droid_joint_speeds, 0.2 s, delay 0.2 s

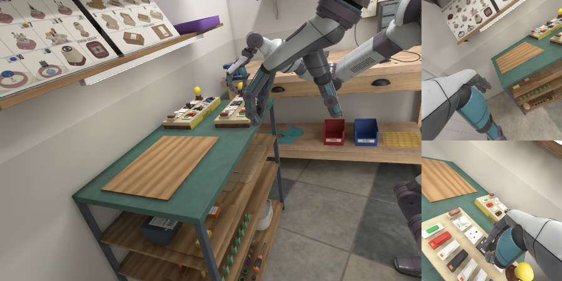R joints 73 31 -13 94 39 -94 7, 841 -329 987, -4 3 -100, 99 16 -3, 20, tips 20 37 153, 33 77 154, 9 77 155. L joints 67 112 -27 124 98 -57 24, 533 505 1181, 0 1 -100, -100 3 0, 119, tips 22 14 152, 30 -130 154, 6 -130 154. Torso joints 423. Base. Camera 511 990 1385, 35 -83 -44, -94 -29 -20

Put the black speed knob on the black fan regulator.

[0.02, -0.05, -0.06, -0.16, -0.06, 0.11, -0.06, 0.96, 0.000, 0.000, 0.000, 0.000, 0.000, 0.000, 0.000, 0.000, 0.000, 0.00, 0.00, -0.01, 0.00, 0.00, 0.00, 0.00, 0.00, 0.000, 0.000, 0.000, 0.000, 0.000, 0.000, 0.000, 0.000, 0.000, 0.000, 0.000, 0.000, 0.00]
